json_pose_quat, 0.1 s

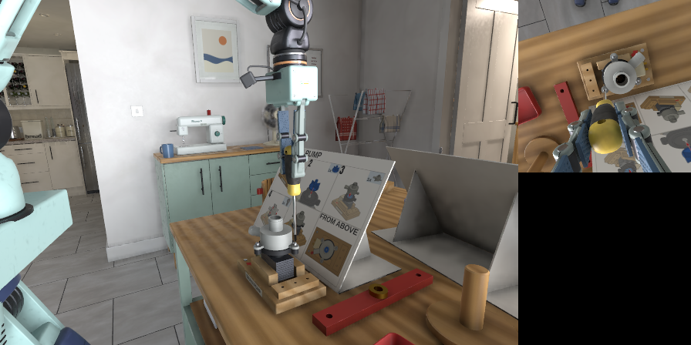R 554 36 272, 0 0 -100, -22 98 0, 30. Base. Camera 362 -501 374, 22 95 -20, 97 -23 -4
{"arm": {"position": [0.554, 0.036, 0.272], "rotation": [0.000, -0.110, 0.994, 0.001], "gripper": 0.030}, "base": [0.000, 0.000, 0.000]}

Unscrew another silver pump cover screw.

{"arm": {"position": [0.555, 0.037, 0.272], "rotation": [0.001, 0.150, 0.989, 0.001], "gripper": 0.021}}
